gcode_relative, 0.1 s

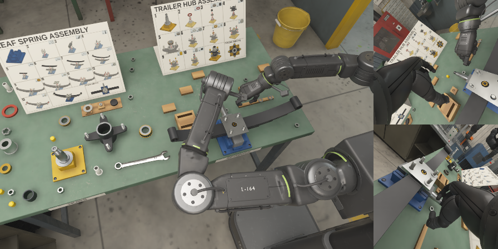R 466 168 97, 2 4 -100, 0 100 4, 19, tips 13 17 91, 14 61 92, 5 37 63, -8 34 55, -18 33 50. L 453 310 234, 0 0 -100, -90 43 0, 45, tips 13 0 104, 13 -79 106, 6 -37 62, -8 -34 55, -18 -33 50. Base. Camera -19 593 988, 45 -17 -88, -30 -95 3

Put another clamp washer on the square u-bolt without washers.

T1 G91 G1 X7.9 Y-19.5 Z-5.6 A0.0 B0.0 C0.0 S19.0
T2 G91 G1 X0.0 Y0.0 Z0.0 A0.0 B0.0 C0.0 S44.8
